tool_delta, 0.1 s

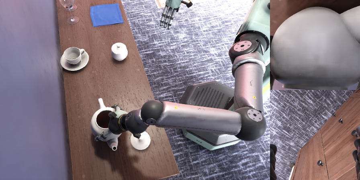R 206 787 942, 0 100 0, -51 0 -86, 126, tips 0 -75 145, 23 74 147, 0 74 147, -23 74 147. L -104 822 332, -49 82 30, -53 0 -85, 126, tips 0 79 143, 23 -69 146, 0 -72 147, -23 -66 147. Camera 1697, 1 86 52, 100 -1 0

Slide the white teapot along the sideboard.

R500500500500500500500 L493466500498500496492t500480507i500514503m500515504r500512502
